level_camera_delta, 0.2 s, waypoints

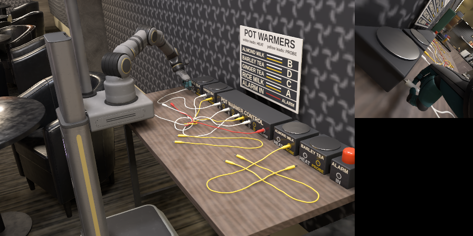R 11 668 1915, 9 99 4, 43 0 -90, 0, tips 12 30 90, 15 47 92, 5 37 53. Base. Camera 1513, -3 40 92, 100 7 0

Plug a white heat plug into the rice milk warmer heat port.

R504501503500500500499t503516491i504484489m500500500 B500500500
